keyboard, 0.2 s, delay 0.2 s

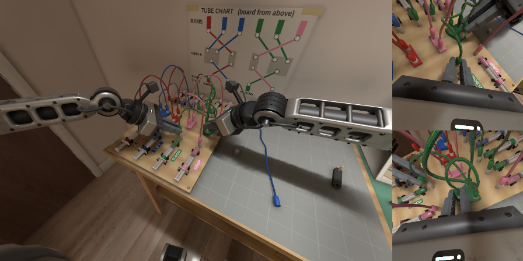R 45 316 369, -57 64 51, 68 1 74, 12. L -63 318 347, 73 65 23, 30 0 -96, 12. Base. Head 13 43. Camera 381, 0 68 73, 100 0 0

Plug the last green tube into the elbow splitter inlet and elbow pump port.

R> f10 x12 L> f9 x12
